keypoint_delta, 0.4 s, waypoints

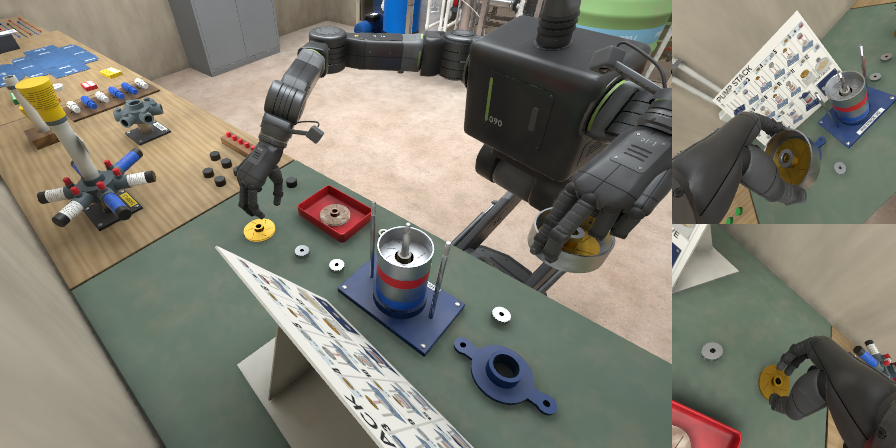R -176 511 600, 0 100 0, -69 0 -72, 34, tips 15 22 125, 24 71 125, 6 72 125, -10 41 66, -22 40 59. L 282 338 323, 0 100 0, 85 0 52, 84, tips 15 2 125, 24 -99 126, 6 -96 126, -10 -43 56, -22 -42 50. Camera 583, -3 69 72, 100 5 0

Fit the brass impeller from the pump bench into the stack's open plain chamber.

R473528494495501497501500504t500500500i500500500m500499500r500500500l501499501 L500499500487500492513500508t501472500i497510502m501519499r500500500l500500500
